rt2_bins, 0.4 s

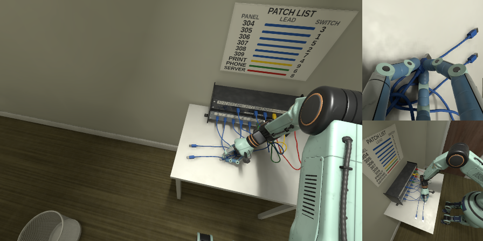R 431 77 21, -23 55 -80, 64 71 30, 9, tips 0 -13 147, 8 5 145, -11 9 147. Base. Camera 47 226 758, 61 13 -78, 21 -98 0

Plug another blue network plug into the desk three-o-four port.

0 128 127 136 128 128 127 255 128 130 127 126 127 127 130 127 126 128 128 128
